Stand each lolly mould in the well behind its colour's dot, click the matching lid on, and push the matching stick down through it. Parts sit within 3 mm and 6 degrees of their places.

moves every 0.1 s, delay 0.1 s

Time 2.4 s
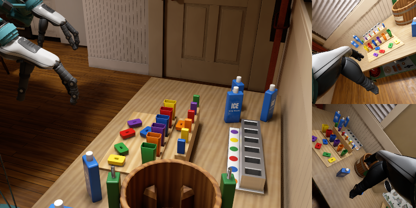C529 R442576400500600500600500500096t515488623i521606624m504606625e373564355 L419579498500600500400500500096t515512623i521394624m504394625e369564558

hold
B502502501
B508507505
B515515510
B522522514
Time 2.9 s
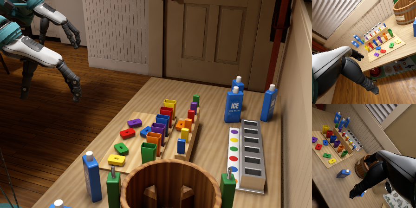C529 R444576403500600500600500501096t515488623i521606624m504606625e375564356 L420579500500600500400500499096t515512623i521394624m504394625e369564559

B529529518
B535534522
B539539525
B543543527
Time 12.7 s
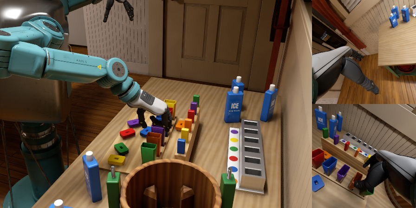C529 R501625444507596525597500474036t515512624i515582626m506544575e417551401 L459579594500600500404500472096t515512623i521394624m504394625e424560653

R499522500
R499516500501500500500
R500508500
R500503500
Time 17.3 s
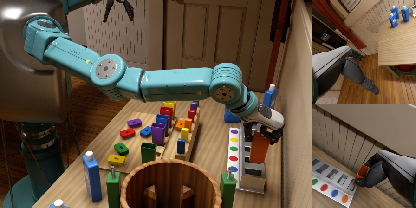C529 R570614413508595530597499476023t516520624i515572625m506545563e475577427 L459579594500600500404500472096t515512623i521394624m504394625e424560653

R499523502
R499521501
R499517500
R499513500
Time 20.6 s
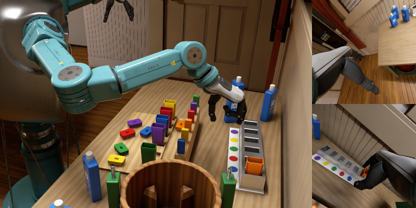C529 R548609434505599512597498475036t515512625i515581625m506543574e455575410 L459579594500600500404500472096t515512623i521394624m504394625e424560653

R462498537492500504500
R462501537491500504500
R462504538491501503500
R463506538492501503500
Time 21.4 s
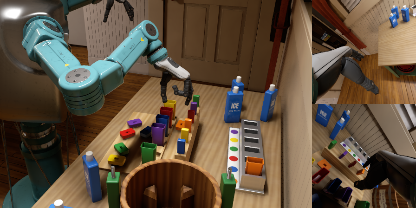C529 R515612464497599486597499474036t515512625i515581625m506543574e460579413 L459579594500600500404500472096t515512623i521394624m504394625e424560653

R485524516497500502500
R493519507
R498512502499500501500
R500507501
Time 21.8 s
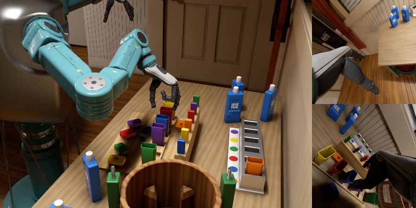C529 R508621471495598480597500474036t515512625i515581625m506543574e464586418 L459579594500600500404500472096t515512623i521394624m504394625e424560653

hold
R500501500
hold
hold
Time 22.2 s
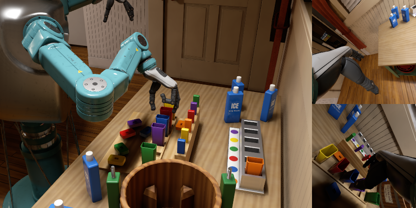C529 R508623471495598480597500474036t515512625i515581625m506543574e464587418 L459579594500600500404500472096t515512623i521394624m504394625e424560653

hold
R500507501496500501500
R500515501492500502500
R500520501493500502500
R500521501496500501500
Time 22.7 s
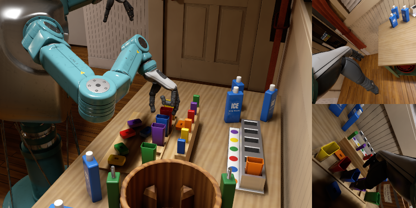C529 R508626471493596474597500474036t515512625i515581625m506543574e466589421 L459579594500600500404500472096t515512623i521394624m504394625e424560653

R499518500498500501500
R500514500
R500508500
hold
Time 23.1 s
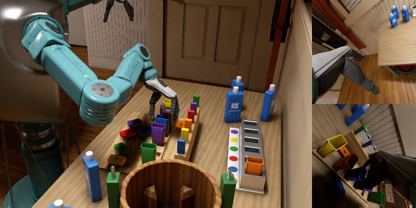C529 R508634471492595470597500474036t515512625i515581625m506543574e466592422 L459579594500600500404500472096t515512623i521394624m504394625e424560653

hold
hold
Rt500505500i500495500
hold
Ri500495500
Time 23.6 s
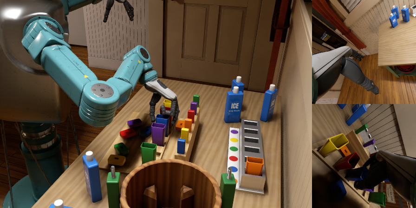C529 R508634471492595470597500474033t515514625i515579626m506543574e465593422 L459579594500600500404500472096t515512623i521394624m504394625e424560653

Rt500504500i500495500
Rt500504500i500495500
Rt500504500i500495500
Rt500500499i500498500
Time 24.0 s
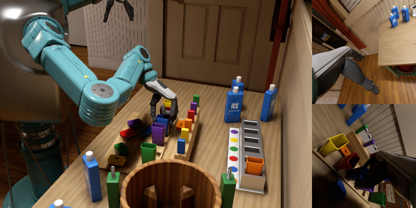C529 R508634471492595470597500474026t515518625i515574626m506543574e465593422 L459579594500600500404500472096t515512623i521394624m504394625e424560653

Rt500505499i500495499m500500499
Rt501511498i501489498m500500497
Rt501516498i502485497
R500493500t501515497m500500497
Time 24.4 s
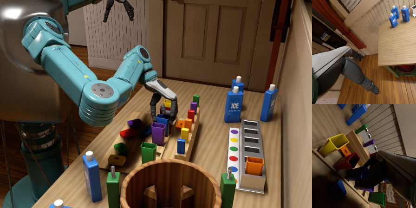C529 R508634471492595470597500474024t515519624i515572625m506543572e465593422 L459579594500600500404500472096t515512623i521394624m504394625e424560653

R500481500t501516497i502485497m500500497
R503468498t501515497m500500497e506484499
R509456494m500500497e508471496
R517452488m500500497e506467495
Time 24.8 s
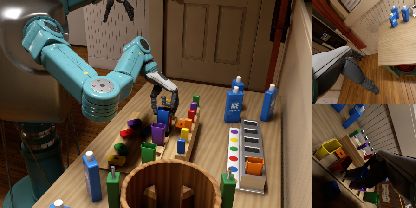C529 R509625471492595470597500474023t515520624i516572626m506543569e467589422 L459579594500600500404500472096t515512623i521394624m504394625e424560653

R525454483e502474494
R531460479m500500497
R537467475
R542475472
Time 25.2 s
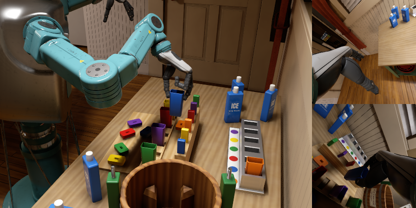C529 R520606463491595471597501474023t515520624i516572626m506543565e468578420 L459579594500600500404500472096t515512623i521394624m504394625e424560653

R544482470500499499500m500501498
R546489469
R547496469
R547502469
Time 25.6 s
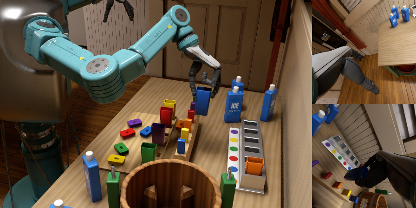C529 R539599450491595471597501475023t515520624i516572626m506544563e470575421 L459579594500600500404500472096t515512623i521394624m504394625e424560653

R547506469499499499500
R547510469
R546514469
R542520472
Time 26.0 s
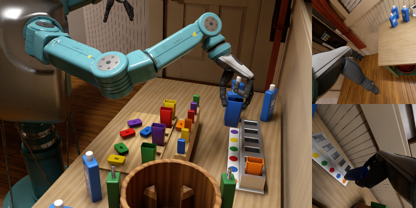C529 R559602437491595471597502475023t515520624i516572626m506544563e475575427 L459579594500600500404500472096t515512623i521394624m504394625e424560653

R537526476
R527527483
R514524491
R504517497
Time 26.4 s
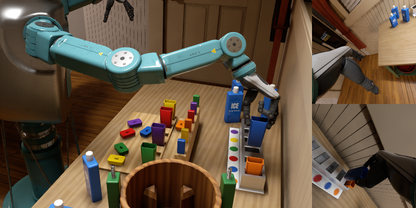C529 R573612428491595471597501475023t515520624i516572626m506544563e482576437 L459579594500600500404500472096t515512623i521394624m504394625e424560653

R501511500e497501497
Re499498498
hold
R500501501
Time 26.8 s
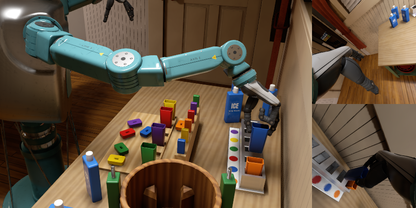C529 R573615427492595470597500475023t515520624i516572626m506544563e482577437 L459579594500600500404500472096t515512623i521394624m504394625e424560653

hold
hold
hold
R499511499501500500500
R498521499501501500500
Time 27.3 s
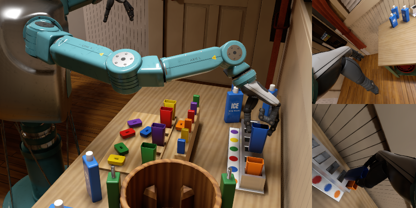C529 R573615428492595470597500475023t515520624i516572626m506544563e482577437 L459579594500600500404500472096t515512623i521394624m504394625e424560653

R498522499501501499500
R499517500
R499515500
R500517500
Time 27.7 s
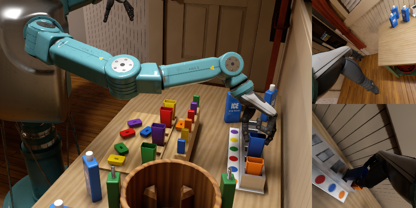C529 R573624427493596471597500475023t515520624i516572626m506544563e481581436 L459579594500600500404500472096t515512623i521394624m504394625e424560653

R500521500
R500523500
R500519500
R500512500
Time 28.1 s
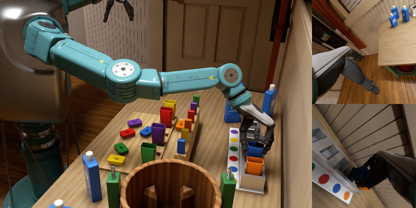C529 R572632427493596472597500475023t515520624i516572626m506544563e480584437 L459579594500600500404500472096t515512623i521394624m504394625e424560653

R500505500
hold
R500503499
hold
Rt502511498i501489497
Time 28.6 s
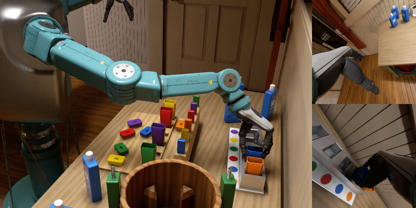C529 R573635427493596471597499475023t515520624i516572625m506544563e480585437 L459579594500600500404500472096t515512623i521394624m504394625e424560653

R500502499t500504499i500496499
R500500499t500499500i500501500
Rt500499500i500502500
R500498500t500499500i500502500
R500488500t500498500i500502500
R499476501t500495500i500507500m500500502
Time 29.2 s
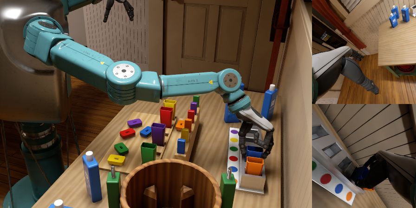C529 R573634427493596471597500475027t515517624i515574625m506544563e480585437 L459579594500600500404500472096t515512623i521394624m504394625e424560653

R495467505501500500500t500494500i500507500m500499506
R490463512i500506500m500498507
R482465522503500500500t500498500m500499507
R474470532504500499500m500500505
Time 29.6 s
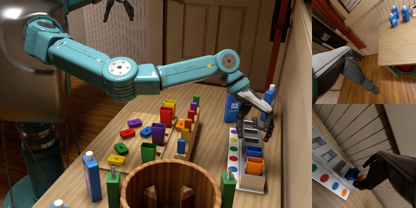C529 R570620431493596473597500475035t515512624i515581625m506543569e479581434 L459579594500600500404500472096t515512623i521394624m504394625e424560653

R469477537505501499500m500501504e489494483
R467482540505501500500
R466487541505500500500
R465490542505500500500
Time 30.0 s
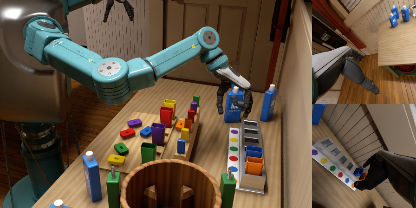C529 R556610447495598479597499474036t515511624i515582625m506543574e474579427 L459579594500600500404500472096t515512623i521394624m504394625e424560653

R465493542506500500500
R465495543506500500500
R465498543506500500500
R465500543505500500500e503502504
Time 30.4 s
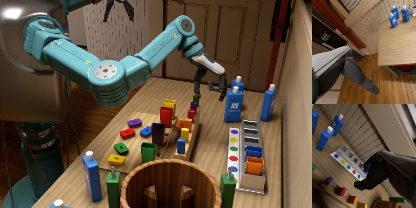C529 R541607465497599486597499474036t515511624i515582625m506544574e472580425 L459579594500600500404500472096t515512623i521394624m504394625e424560653

R465503543505500499500
R465506543506500499500
R466512542506500500500
R467517540505500500500e509509515
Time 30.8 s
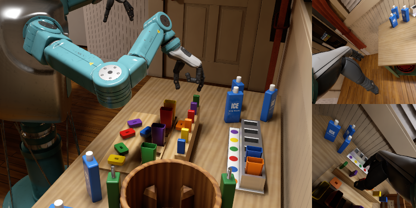C529 R526609483499600494597499475036t515511624i515582625m506544574e474582427 L459579594500600500404500472096t515512623i521394624m504394625e424560653

R471523535504500500500e508506513
R477526528504500500500e505510511
R487524516e501512507
R495519507e499509502
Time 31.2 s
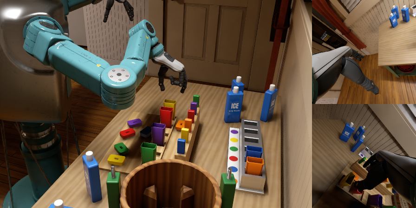C529 R515619497500600500597500474036t515511624i515582625m506544574e477586433 L459579594500600500404500472096t515512623i521394624m504394625e424560653

R499511502
R500506500
hold
hold
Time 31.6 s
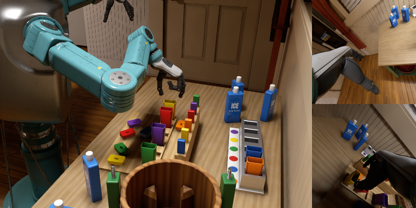C529 R515623498500600500597500474036t515511624i515582625m506544574e477589433 L459579594500600500404500472096t515512623i521394624m504394625e424560653

R500500500
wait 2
R500508501
R499516501500499500500
R499520501
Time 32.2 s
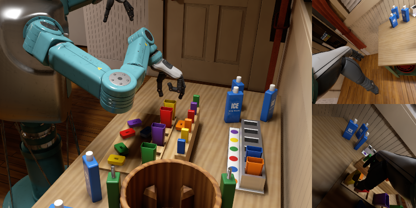C529 R515625498500600500597500475036t515511624i515582625m506544574e477590433 L459579594500600500404500472096t515512623i521394624m504394625e424560653

R500520500
R500517500
R500513500
R500507500
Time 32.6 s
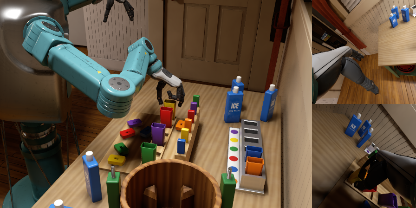C529 R514633498500600500597500475036t515511624i515582625m506544574e475593433 L459579594500600500404500472096t515512623i521394624m504394625e424560653

hold
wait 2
Rt500505500i500495500
hold
Rt500505500i500495500
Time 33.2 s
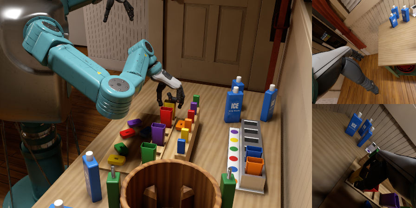C529 R514634498500600500597500475035t515512624i515581625m506544574e474594433 L459579594500600500404500472096t515512623i521394624m504394625e424560653

Rt500504500i500495500
Rt500504500i500495500
Ri500495500
Rt500499500i500495500
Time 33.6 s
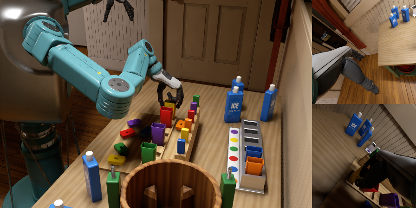C529 R514634498500600500597500475026t515518624i515574625m506544574e474594433 L459579594500600500404500472096t515512623i521394624m504394625e424560653

Rt500504499
Rt501510498i501491498m500500497
Rt501516497i501488497
R500493500m500500497
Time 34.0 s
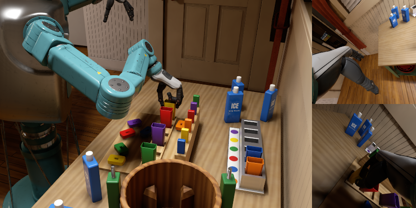C529 R515634498500600500597500475024t515519624i515572625m506544573e474594433 L459579594500600500404500472096t515512623i521394624m504394625e424560653

R500482500t501515498i501486497m500500497
R502469497i502486497m500500497
R506458491m500500497e504479496
R514453485e503475492
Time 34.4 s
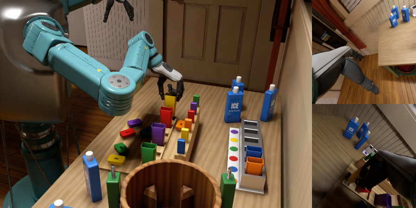C529 R515625497500600500597500475023t515519624i515572625m506544569e476591433 L459579594500600500404500472096t515512623i521394624m504394625e424560653

R523455481m500500497e501477492
R531462478e500481493
R537469476
R542476476m500500497
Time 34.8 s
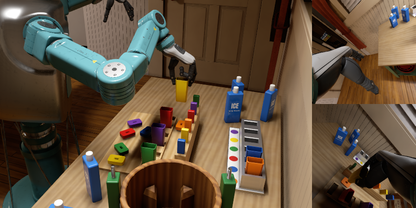C529 R526607489499600500597501475023t515519624i516572625m506544566e476581430 L459579594500600500404500472096t515512623i521394624m504394625e424560653

R546482477
R548488478500499499500
R550492478m500501499
R551498479
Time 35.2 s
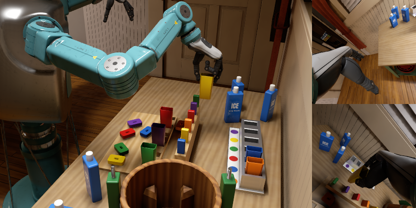C529 R546600479499600500597501476023t515519624i516572625m506544563e478577431 L459579594500600500404500472096t515512623i521394624m504394625e424560653

R552503480
R552509481
R551514482
R545521483
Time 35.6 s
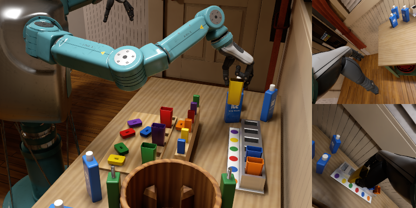C529 R568601470499600501597502476024t515519624i516572625m506545563e483576439 L459579594500600500404500472096t515512623i521394624m504394625e424560653

R537528486
R526529490
R514524496
R505516499
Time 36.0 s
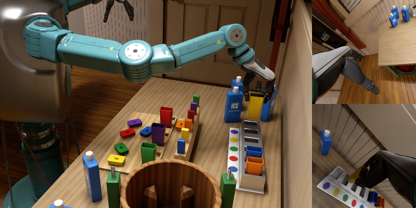C529 R582612465499600501597501476024t515519624i516572625m506545563e488575451 L459579594500600500404500472096t515512623i521394624m504394625e424560653

R501509501
R500505500
hold
hold
